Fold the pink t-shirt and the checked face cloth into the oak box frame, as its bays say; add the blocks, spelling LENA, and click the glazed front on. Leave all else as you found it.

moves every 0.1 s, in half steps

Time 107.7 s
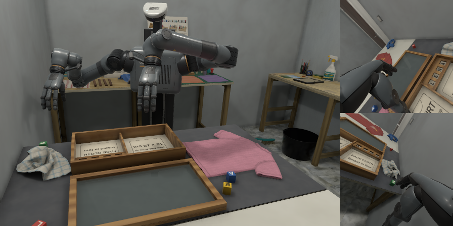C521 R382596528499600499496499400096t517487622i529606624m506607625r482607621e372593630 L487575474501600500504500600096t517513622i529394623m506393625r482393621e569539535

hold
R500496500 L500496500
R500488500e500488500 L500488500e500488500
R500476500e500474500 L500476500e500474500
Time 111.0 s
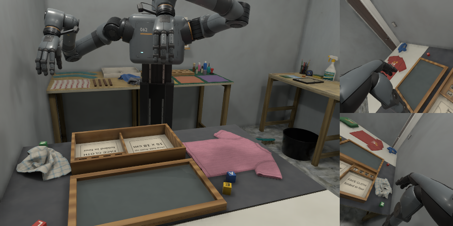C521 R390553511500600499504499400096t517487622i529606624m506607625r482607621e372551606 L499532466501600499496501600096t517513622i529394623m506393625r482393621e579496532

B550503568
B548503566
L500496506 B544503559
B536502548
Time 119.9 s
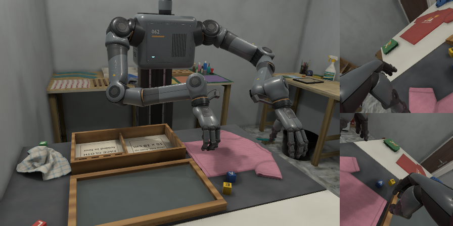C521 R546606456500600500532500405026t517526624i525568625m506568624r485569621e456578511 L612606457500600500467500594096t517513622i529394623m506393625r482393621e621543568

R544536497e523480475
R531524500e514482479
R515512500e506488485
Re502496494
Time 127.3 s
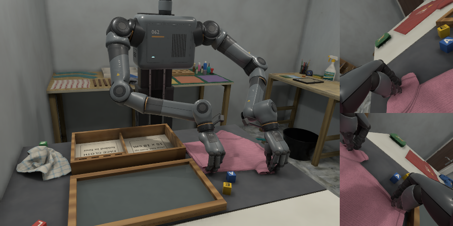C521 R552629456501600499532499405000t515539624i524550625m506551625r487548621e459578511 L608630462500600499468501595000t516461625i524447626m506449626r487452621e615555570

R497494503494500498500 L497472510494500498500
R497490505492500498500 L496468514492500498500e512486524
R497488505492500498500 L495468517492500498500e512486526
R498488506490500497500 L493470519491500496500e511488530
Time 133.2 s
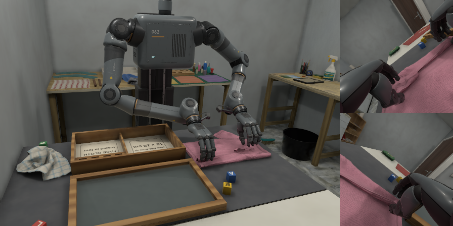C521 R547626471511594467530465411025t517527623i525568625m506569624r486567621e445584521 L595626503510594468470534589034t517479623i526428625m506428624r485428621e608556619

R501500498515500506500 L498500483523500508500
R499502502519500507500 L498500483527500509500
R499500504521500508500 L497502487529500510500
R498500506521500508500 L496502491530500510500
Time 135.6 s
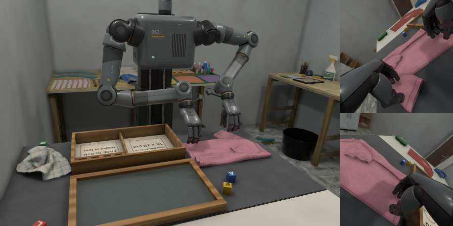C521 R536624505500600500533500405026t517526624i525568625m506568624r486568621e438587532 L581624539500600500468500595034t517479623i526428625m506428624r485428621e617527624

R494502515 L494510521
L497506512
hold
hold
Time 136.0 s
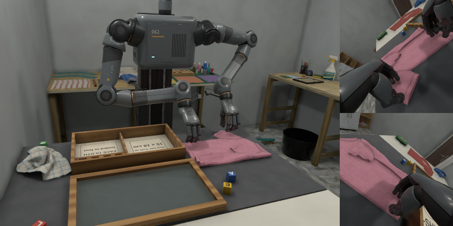C521 R535624507500600500533500405026t517526624i525568625m506568624r486568621e437587533 L580625542500600500468500595034t517479623i526428625m506428624r485428621e616526625

R500502500 L500502500t500498500i500502500m500502500r500502500
R500506500 L499506502t500495500m500501500
R499510502 L499510504t500498500m500501500
R498512501 L499512504t500496500i500502500m500501500
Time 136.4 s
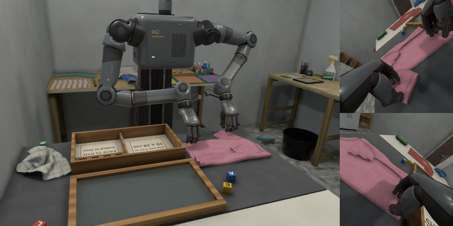C521 R535625507500600500533500405026t517526624i525568625m506568624r486568621e437587534 L580626543500600500468500595030t517476623i526430625m506429624r485430621e616528626

R498514501 L501514504t500501500i500500501
R498514501 L501514504i500499500
R498512499 L499514504i500499500
R498512499 L499514504e499510498
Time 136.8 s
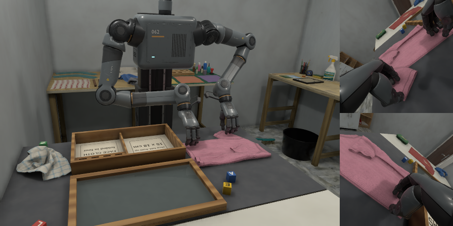C521 R535628507500600500533500405026t517526624i525568625m506568624r486568621e436587534 L580629543500600500468500595030t517476623i526430625m506430624r485430621e615530627

R498510499 L499510502
R500508500 L501508502
hold
hold
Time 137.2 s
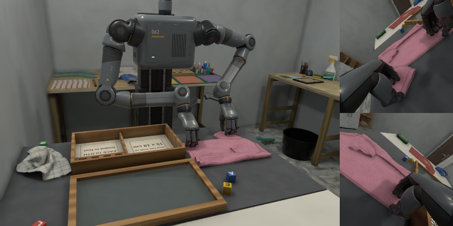C521 R534630507500600500533500405026t517526624i525568625m506568624r486568621e436587534 L580631544500600500468500595030t517476623i526430625m506430624r485430621e615531627

hold
R500502500498500499500 L500502500
R500504500 L500504500498500499500m500500501
R499506502496500499500 L499504502497500497500i500501500
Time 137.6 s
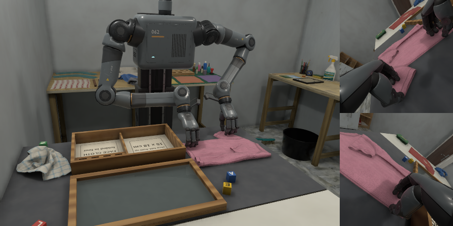C521 R535630507501600499533499405026t517526624i525568625m506568624r486568621e436587534 L580631544500600499468501595030t517477623i526430625m506430625r485430621e615531627

R499506502 L499506502
L500506500498500499500t499500500
R500506500500500500500 L502506501
Rm500501500
Lt500500501m500499500
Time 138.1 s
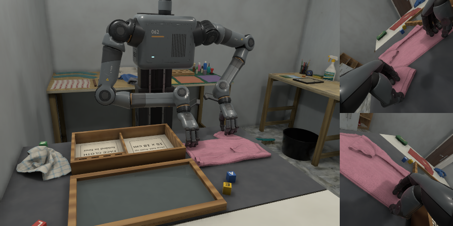C521 R534630507501600497532497405026t517526624i525568625m506568624r486568621e436587535 L580631544501600497468503595030t516476624i526430625m506430625r485430621e614532628

hold
Rt500505500i500495500m500496500r500495500 Lt500496501i499506500m500506500r500505500
R501506498 L502506499t500494500m500505500
R501506496t500505500m500496500r500495500 L503506497t500494500i499506500m500506500r500505500
R502506494t500506500i499495500m500496500r500495500 L506508493t501492499i499506499m500506499r500505500
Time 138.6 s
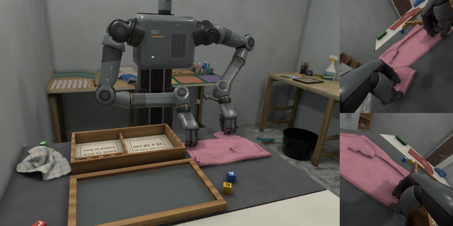C521 R535630507501600497533497405018t517529624i525564625m506564624r486563621e436587534 L580631544501600498468502595021t516474624i525436625m506436625r486435621e614532627

R502506492i500495500m500496501r500495500 L506506493t501492500i499506500m500506500r500505500
Rt500506500i499495500m500496501r500495500 L504506493t501497499i499506500m500506500r500505500
R502506494t500506500i499494500m500495500r500495500 L504506493i500505500m500505500r500505500
R502506494t500506500i499494500m500495500r500495500 L503506495i499506500m500506500r500505500
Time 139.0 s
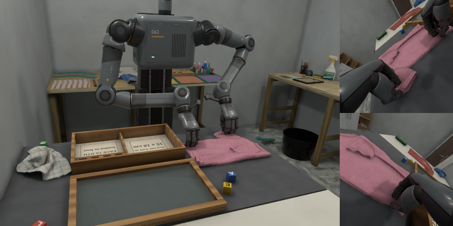C521 R535630505501600497533497405006t516536624i524558625m506558625r487557621e436587534 L581631542501600498468503595012t516471624i524443625m506443625r486441621e614532627

Rt500506500i499494500m500495500r500495500 L503506495i499506500m500505500r500505500
R499508496t500506499i499493499m500495500r500494500 L503506495i499506500m500505500r500505500
R499508496t500507499i499493499m500495500r501494500 L503506497i499506499m500505500r500505500
R499508496t500508499i499493498m500494499r500495500 L503506497m500505500r500505500
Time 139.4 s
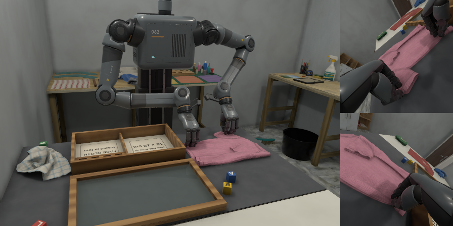C521 R535630505502600497533497405000t516538625i524554626m506554625r487551621e436587534 L581631541501600497468503595006t517471623i524450625m506448625r487447621e614533627

Rt500503499i500498499m500494500 L503506497t500498500i500502500m500501500r501506500
R499508498t501510497i499494498m500497499 Lt501487497i499506497m500502498
Rt503521492i499488496m500494497 Lt502476493i499512495m500505497
Rt504531487i499482493m500492495 Lt503471489i499514493m500507496
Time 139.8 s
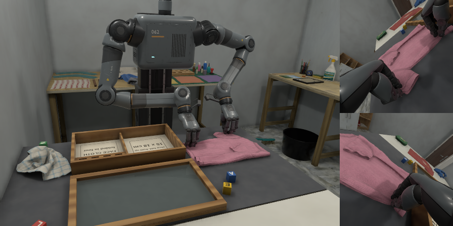C521 R536630504501600497533497406000t516538625i524552625m506552625r487548621e436587533 L581631541501600497468503595000t516467623i523454623m506452623r487452621e614533626

Rt505533485i498481492 L502504499
Lm500506498
hold
Lm500507497
R498504499501500502500 L503498497502500501500t504474490
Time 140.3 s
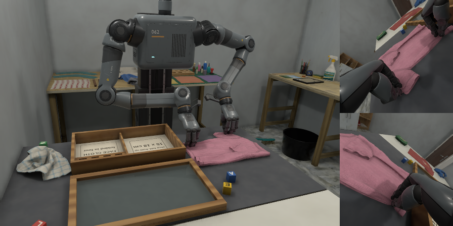C521 R536630504501600497533497405000t515539625i524550625m506552625r487548621e436587533 L581631541501600497468503595000t516466623i524453624m506452624r487453621e614533626

R498502499503500503500 L503490495504500501500
R501498498508500502500 L504482491506500502500
R501492496510500503500e504496491 L503474488508500502500
R500490494510500503500 L504470485510500503500
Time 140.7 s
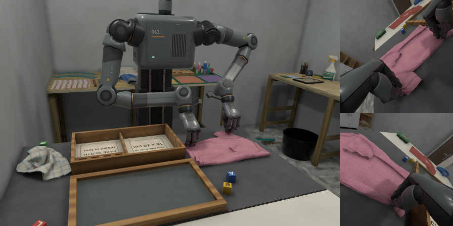C521 R536629504499600503533503406000t515539624i524550625m506552625r487548621e437587533 L582627539499600502468497595000t516465623i524452624m506452624r487453621e617530624

R500488494509500504500 L507468481509500504500m500508496
R503488495509500504500 L508472479509500504500
R503490495509500504500 L508476479512500503500
R502492492512500503500 L509476475512500503500
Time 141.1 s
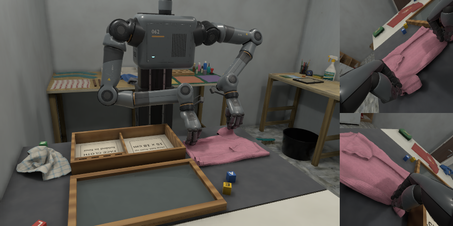C521 R536627503496599510532511406000t515539624i524550625m506552625r487548621e440587531 L584621535496599511468489594000t516465623i524452624m506452624r487453621e620524618

R502494492512500503500 L510476471512500503500
R503494490512500503500 L510478470512500503500t504474489
R502496492511500505500 L511480468512500503500
R503496490511500505500 L513484466511500505500
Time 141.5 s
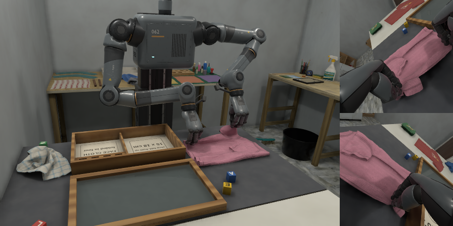C521 R536626502494598519532520407000t515539624i524550625m506552625r487548621e442587530 L586616528494598519469480593000t516465623i524452624m506452624r487453621e623522612

R504496491511500505500 L514488464511500505500
R503496490512500503500 L514494464510500503500
R503498490512500503500 L511498466510500503500
R503500488511500505500 L513500466512500503500
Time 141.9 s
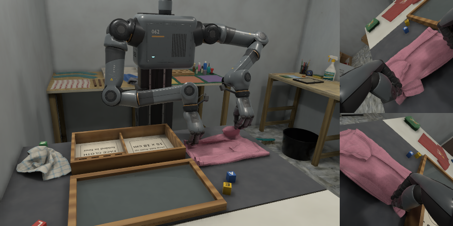C521 R537625500491596527531529409000t515539624i524550625m506552625r487548621e445587529 L589615521491596527469472591000t516465623i524452624m506452624r487453621e624526606

R503500488511500505500 L514502464511500505500
R504500486512500503500 L514506462511500505500
R503500488512500503500 L514506464512500503500
R503500488511500505500e513494481 L513506466512500503500
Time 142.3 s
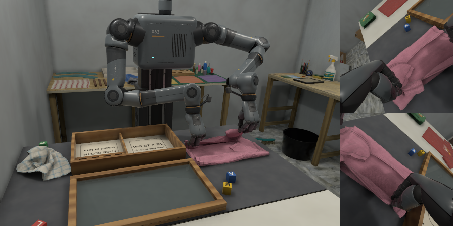C521 R538625498488593536530538412000t515539624i524550625m506552625r487548621e449586527 L592616514488593535470463588000t516465623i524452624m506452624r487453621e625533599

R503500488511500505500e511490474 L511508466512500503500
R503502488511500505500e507490473 L511512468509500504500
R503502490510500503500e507490475 L510516470509500504500
R503504490510500503500e506490477 L510520471510500503500
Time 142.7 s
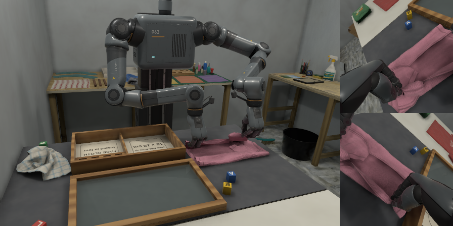C521 R538625496486590542529544415000t515539624i524550625m506552625r487548621e451584522 L594619508486590542471456585000t516465623i524452624m506452624r487453621e624539591

R503506490510500503500e508488477 L508522471510500503500
R503508490510500503500e508488477 L509524475510500503500
R502508492510500503500e506490479 L508522477508500502500
R502506494507500504500 L507518483506500502500
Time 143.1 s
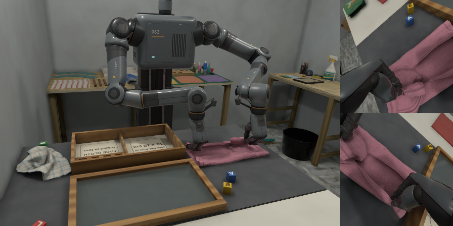C521 R539627494483586549528552419000t515539624i524550625m506552625r487548621e452582517 L596624502484586549473448581000t516465623i524452624m506452624r487453621e622544583

R501506496 L503514488504500501500
R501502498502500501500 L502508494502500501500
hold
hold
hold
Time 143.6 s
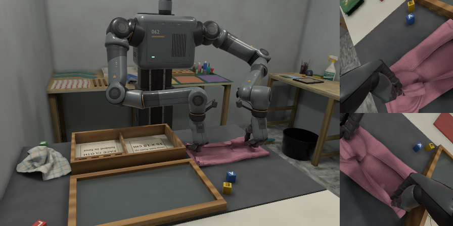C521 R539627493483585550528553420000t515539624i524550625m506552625r487548621e453581516 L596626501483585550473447580000t516465623i524452624m506452624r487453621e621546581

hold
hold
R501500496502500501500 L501500496502500501500
R502500494504500501500 L502500492
R504500493506500502500e507492487 L505500489504500501500
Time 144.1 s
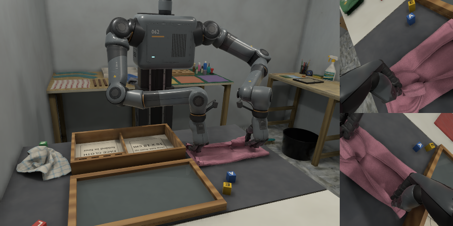C521 R539627493482584552527555421000t515539624i524550625m506552625r487548621e454581516 L597626500483584551473446580000t516465623i524452624m506452624r487453621e621546580

R504500493506500502500e505488481 L505500489
R503502490506500502500e506486479 L503500488501500502500
R500502492506500502500e505488481 L503500490502500501500
L502500494502500501500
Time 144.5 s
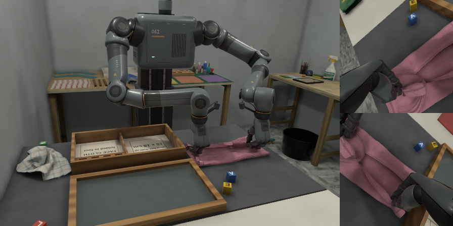C521 R540627491481581555527558423000t515540624i524550625m506552625r487548621e455578512 L597626498482583553473445579000t516465623i524452624m506452624r487453621e621547577

L501500498
R500498500
hold
R500500500
hold
Rt506531486i499483492 Lt504475490m500507496
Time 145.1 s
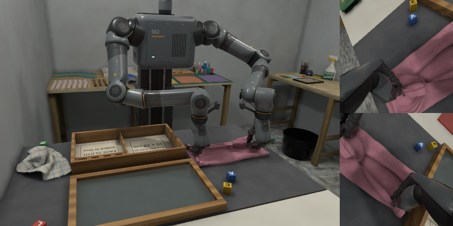C521 R540627491481581555527558423000t515540624i524550625m506552625r487548621e455578511 L597626498482583553474444579000t516465623i524452624m506452624r487453621e620547576

R500498500498500499500t504521491i499491496m500498497r500505500 L500498500496500499500t503483494i499507497m500500498r499494501
R501498498494500498500t503500498i501507500m500509500r499512500 L500498500494500498500t502500499i501488502m500486501r499484501
R501498498490500497500t502485499i501516500m500513500r498521500 L501498498493500496500t501512501i502480501m500483501r498478500
R500498500490500497500t502481500i502518499m500512500 L501498498493500496500t501515501i502480500m500480501
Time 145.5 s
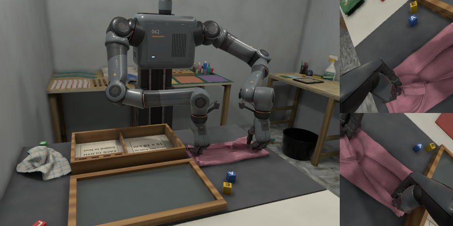C521 R540627490482583552527555421004t516538623i524557625m506560624r486559621e454578511 L598626497483585550473447581006t517465622i524443625m506441625r486439622e621547578

R500496500490500497500t501483500i501515499m500511500 L500500500492500498500i501486500m500488500r499490499
R501498498491500496500t500493500i501506499m500506500 L501498498492500498500i501493500
R501498498493500496500i500501500 L501498498492500498500t500501500m500498500
R501498498492500498500r500501500 L501498498492500498500
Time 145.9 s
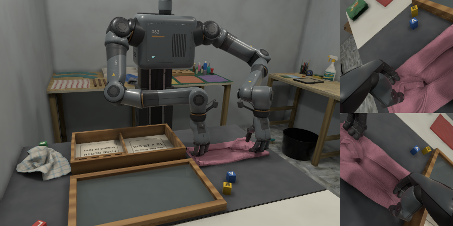C521 R540627490484587546528549418031t517523623i526570624m506570624r485570621e452579512 L598625497485588545472453583032t517478623i526429625m506429625r485429621e621546580

R501498498490500497500 L501500498494500498500
R501498498490500497500 L501498498495500497500
R500498500493500496500 L501498498493500496500
R500496500493500496500 L501498498492500498500
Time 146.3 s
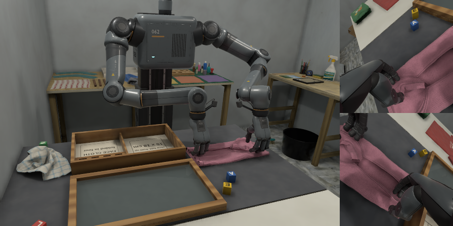C521 R540626489486590541529543415031t517523623i526570624m506570624r485570621e451579512 L598625496487590541471457586032t517477623i526429625m506429625r485429621e621546582

R500498500
R500500500498500499500 L500500500498500499500
L500500500
R500500500
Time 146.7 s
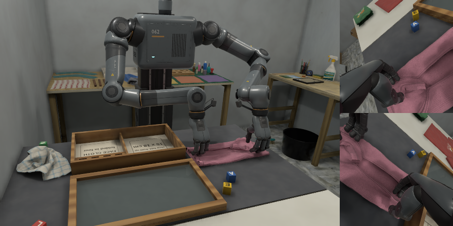C521 R540626489487591539530541414031t517523623i526570624m506570624r485570621e450579512 L598625496487591538471459587032t517477623i526429625m506429625r485429621e621546583

hold
R500498500494500498500 L495498503496500499500
R498498501488500497500 L492496506492500498500
R498498501483500493500 L487494509487500494500
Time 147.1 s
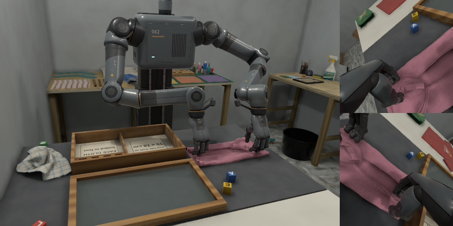C521 R540626489488594533530535412031t517523623i526570624m506570624r485570621e449579513 L597625496488593535471463588032t517477623i526429625m506429625r485429621e622546584

R498498501477500492500 L484494512483500493500
R497498503471500490500 L482494514481500493500
R497500503470500490500 L481496516479500492500e501494535
R498500501470500488500 L484498514477500492500
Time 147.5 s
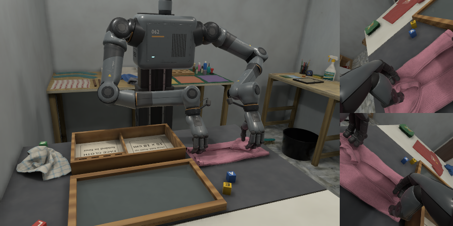C521 R540626489495599513532514406031t517523623i526570624m506570625r485570621e444580515 L593624499494598520469479593032t517477623i526429625m506429625r485429621e622545592

R498500499470500488500e478500505 L486500515475498491500
R498500499471500490500 L486504515473498491500
R501502496471500490500 L488508515471500490500
R503504490471500490500 L490512516470500490500
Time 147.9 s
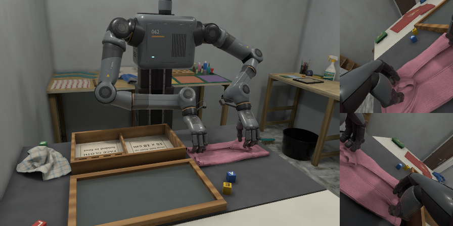C521 R540626487503600491533490406031t517523623i526570624m506570625r485570621e440581516 L591625501500600500468500595032t517477623i526429625m506429625r485429621e619547601

R503504488473500491500 L491514512470500490500
R504502486479500492500 L497512503473500491500
R504502485485500494500 L504508491481500493500
R507502481491500496500 L513506466489500495500
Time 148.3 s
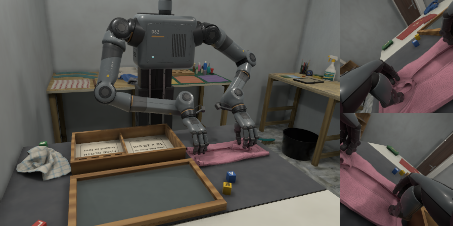C521 R541626484508597477532475408031t517523623i526570624m506570625r485570621e439581516 L591627500506598483469518593032t517477623i526429625m506429625r485429621e614553609

R508502479e506494487 L521504445492500498500
R508500479 L525500438
R505500481500500500500 L524500440e506510454
R504498485 L521498444e506506452
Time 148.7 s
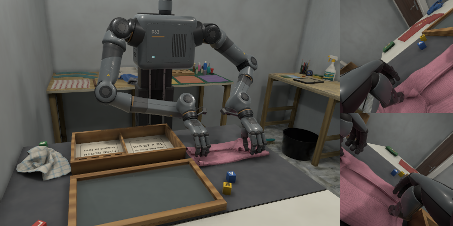C521 R543627479508597476531474409031t517523623i526570624m506570625r485570621e440580514 L595627487506598481469520593032t517477623i526429625m506429625r485429621e614557601

R506498487 L520496449500502500500
R504494493504494501500 L514494462500508500500
R501490498507488504500 L507488473502516501500
R495480503511482505500 L499476479504524499500
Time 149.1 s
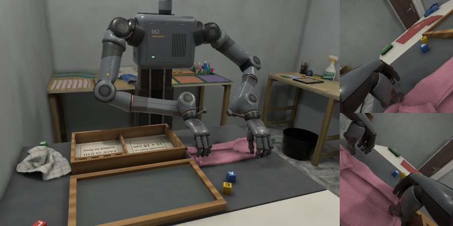C521 R543625478508598480537478410031t517523623i526570624m506570625r485570621e440578512 L598625479505598481477519595032t517477623i526429625m506429625r485429621e616556594

R494470507513478506500 L492466483506530500500
R493466511514476508500 L485462486506532502500
R493468511514476508500 L483464487506532502500
R493476511511476507500 L484472490506534500500
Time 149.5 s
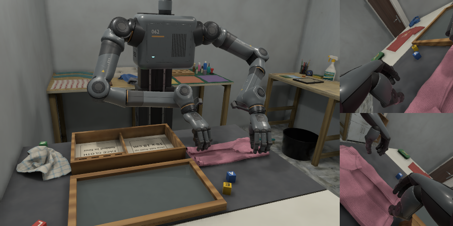C521 R542619481506599490552489415031t517523623i526570624m506570625r485570621e436574508 L595619477501599485497515599032t517477623i526429625m506429625r485429621e622545588

R494482513509474506500 L483480493506534500500
R495486511507474506500e484476475 L481484495506532500500
R493490511505476505500e486476476 L478486498505532497500
R493490511505476505500 L476488498505532497500
